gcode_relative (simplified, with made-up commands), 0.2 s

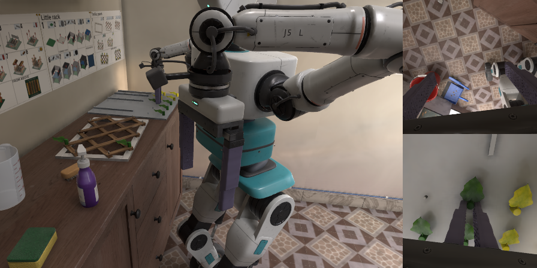R 33 -708 26, 0 0 -100, -62 -79 0, 13. L 364 347 238, 0 0 -100, 0 -100 0, 128. Base. Camera 592 710 529, -47 -78 -42, -87 50 4

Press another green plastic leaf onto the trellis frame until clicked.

T1 G91 G1 X0.4 Y0.3 Z14.3 A0.0 B0.0 C0.0 S0.1
